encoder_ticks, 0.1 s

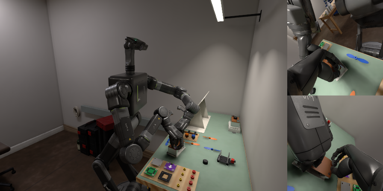R joints 23 22 -56 131 -5 -115 72, 332 -93 923, 0 0 -100, 95 -31 0, 20, tips 12 27 123, 25 61 124, 2 63 125, -10 43 56, -22 42 51. L joints 68 30 -87 100 103 -66 -64, 330 18 924, 0 0 -100, 59 81 0, 20, tips 14 -28 124, 25 -63 126, 5 -63 125, -10 -43 56, -22 -41 51. Torso joints 380. Base. Camera 437 -945 1463, -34 91 -25, 94 35 0
2306,2299,1407,3539,1990,745,2865,20,12,27,123,25,61,124,2,63,125,-10,43,56,-22,42,51,2821,2389,1058,3182,3217,1293,1315,20,14,-28,124,25,-63,126,5,-63,125,-10,-43,56,-22,-41,51,380,0,0,2048

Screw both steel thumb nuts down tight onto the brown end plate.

2306,2299,1407,3539,1990,745,2865,30,14,23,124,24,69,125,3,68,125,-10,41,60,-21,40,56,2820,2389,1058,3182,3217,1293,1315,38,15,-20,124,24,-74,125,6,-76,124,-10,-42,60,-22,-40,54,380,0,0,2048
